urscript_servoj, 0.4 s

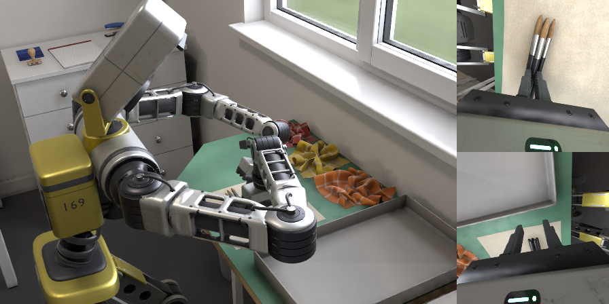R joints 92 54 -91 127 91 -90 -16, 344 -182 71, 0 0 -100, -100 1 0, 40. L joints 82 8 -90 78 106 -96 -20, 372 -18 27, -42 1 -91, 91 -2 -42, 10. Torso joints 301. Base. Camera -151 -1078 875, 35 79 -50, 90 -44 -5
servoj([1.5973, 0.9412, -1.5821, 2.2146, 1.5917, -1.5708, -0.2868]) # right
rq_move(163) # right
servoj([1.4304, 0.1428, -1.5749, 1.3647, 1.8492, -1.6731, -0.3523]) # left
rq_move(233) # left
set_torso([0.301])
set_base([0.000, 0.000, 0.0000])

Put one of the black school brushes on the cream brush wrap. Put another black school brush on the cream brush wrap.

servoj([1.4318, 0.1454, -1.5725, 1.3671, 1.8503, -1.6741, -0.3467]) # left
rq_move(223) # left
